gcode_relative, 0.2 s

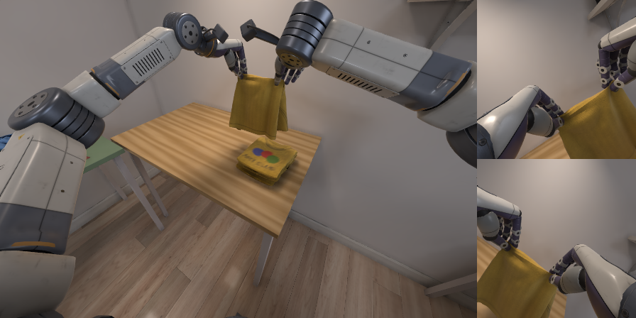R 676 -23 327, 51 12 -85, 85 -21 48, 1, tips 16 41 124, 22 54 127, 5 58 125, -12 49 121, -28 50 109. L 737 98 328, 36 -35 -86, -76 43 -49, 0, tips 16 -38 124, 22 -53 126, 4 -54 126, -13 -47 122, -28 -49 109. Base. Head 9 40. Camera 134 13 455, 76 12 -64, 16 -99 0

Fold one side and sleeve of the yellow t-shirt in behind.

T1 G91 G1 X8.9 Y27.8 Z-2.1 A-0.3 B-0.8 C0.0 S0.0
T2 G91 G1 X8.3 Y28.0 Z-2.6 A-0.2 B-0.4 C0.0 S0.0
